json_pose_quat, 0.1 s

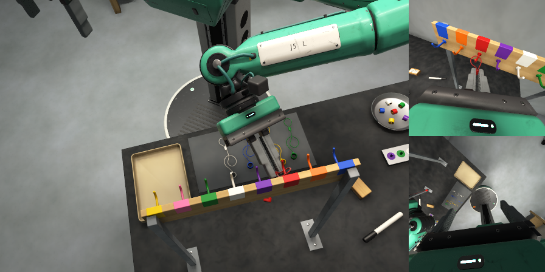R 499 50 1403, 0 0 -100, 0 -100 0, 110. L 517 462 1204, 51 73 -46, 82 -57 0, 6. Camera 759 531 1813, -36 -31 -88, -47 87 -12
{"right": {"position": [0.499, 0.050, 1.403], "rotation": [0.001, 1.000, 0.000, -0.001], "gripper": 0.110}, "left": {"position": [0.517, 0.462, 1.204], "rotation": [0.242, -0.758, -0.393, -0.461], "gripper": 0.006}}

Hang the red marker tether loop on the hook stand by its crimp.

{"right": {"rotation": [0.000, 1.000, 0.000, 0.000]}, "left": {"position": [0.516, 0.462, 1.203], "gripper": 0.025}}
